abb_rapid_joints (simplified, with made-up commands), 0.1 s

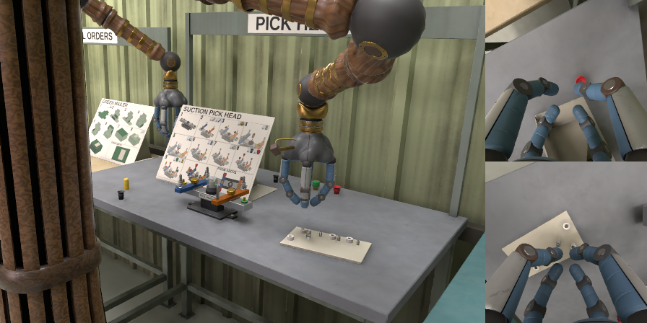R joints 85 79 -122 127 61 -72 23, 433 -394 115, 0 1 -100, 89 46 0, 23, tips 0 -21 179, 22 0 179, 0 22 178, -21 0 179. L joints 51 94 -125 91 93 -55 -121, 686 395 139, 0 0 -100, 93 36 0, 42, tips 0 31 179, 31 0 178, 0 -30 179, -30 0 179. Torso joints 533. Base. Camera -524 -940 507, 76 60 -26, 63 -78 3
T_ROB_R: MoveAbsJ [84.9,78.8,-122.1,127.2,60.7,-72.4,23.0], v10, fine, tool0;
T_ROB_R: g_MoveTo 23.5;
T_ROB_R: Set_thumb [0.0,-21.5,179.0];
T_ROB_R: Set_index [21.5,-0.1,178.9];
T_ROB_R: Set_middle [0.0,21.6,178.4];
T_ROB_R: Set_ring [-21.3,-0.2,179.4];
T_ROB_L: MoveAbsJ [51.4,93.7,-124.6,91.3,93.4,-55.4,-120.9], v10, fine, tool0;
T_ROB_L: g_MoveTo 41.9;
T_ROB_L: Set_thumb [0.0,31.2,179.0];
T_ROB_L: Set_index [30.6,-0.2,178.5];
T_ROB_L: Set_middle [-0.4,-30.3,179.0];
T_ROB_L: Set_ring [-30.4,0.1,178.8];
Set_torso [532.7];
Set_base [0.0,0.0,0.0];

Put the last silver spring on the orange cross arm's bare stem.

T_ROB_R: MoveAbsJ [85.9,77.3,-124.9,123.9,58.2,-70.2,22.7], v300, fine, tool0;
T_ROB_R: g_MoveTo 23.8;
T_ROB_R: Set_thumb [0.0,-21.6,179.0];
T_ROB_R: Set_index [22.1,-0.1,179.1];
T_ROB_R: Set_middle [0.0,21.8,178.4];
T_ROB_R: Set_ring [-21.8,-0.2,179.6];
T_ROB_L: MoveAbsJ [51.4,93.7,-124.5,91.2,93.4,-55.5,-121.0], v10, fine, tool0;
T_ROB_L: Set_thumb [0.0,31.6,179.0];
T_ROB_L: Set_index [31.0,-0.8,178.7];
T_ROB_L: Set_middle [-0.8,-30.7,179.1];
T_ROB_L: Set_ring [-30.4,-0.1,179.2];
Set_base [0.1,-0.1,0.0];
